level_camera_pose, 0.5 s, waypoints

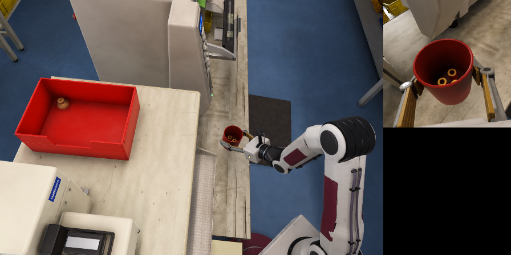R 223 1046 556, -60 52 62, 71 -1 70, 77. Camera 1194, 4 87 50, 100 -5 0
R556761389440552562571499570077

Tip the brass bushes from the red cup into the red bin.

R549725380445550567577498564067
